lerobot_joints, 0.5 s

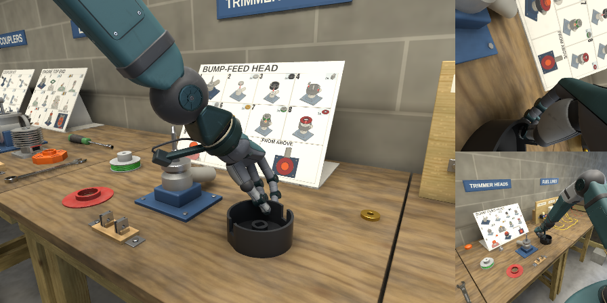R joints 0 37 104 -6 -40, 683 -15 35, 23 -39 -89, 86 51 0, 0, tips 15 39 125, 21 53 126, 4 54 125. Torso joints 609. Base. Camera 394 -363 263, 50 82 -29, 85 -53 -2
{"j1.pos": 0.4, "j2.pos": 37.0, "j3.pos": 104.4, "j4.pos": -6.0, "j5.pos": -40.4, "grip.pos": 0, "thumb_x.pos": 14.9, "thumb_y.pos": 39.3, "thumb_z.pos": 124.8, "index_x.pos": 20.9, "index_y.pos": 52.5, "index_z.pos": 126.2, "middle_x.pos": 3.7, "middle_y.pos": 54.2, "middle_z.pos": 124.6, "t1.pos": 609.3, "forward.pos": 0.0, "left.pos": 0.0, "turn_left.pos": 0.0}

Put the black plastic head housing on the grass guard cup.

{"j1.pos": 2.9, "j2.pos": 38.9, "j3.pos": 97.9, "j4.pos": 4.3, "j5.pos": -20.7, "grip.pos": 0, "thumb_x.pos": 16.0, "thumb_y.pos": 47.0, "thumb_z.pos": 122.6, "index_x.pos": 20.4, "index_y.pos": 46.1, "index_z.pos": 124.0, "middle_x.pos": 3.8, "middle_y.pos": 52.6, "middle_z.pos": 124.0, "t1.pos": 609.4, "forward.pos": 0.0, "left.pos": 0.0, "turn_left.pos": 0.0}
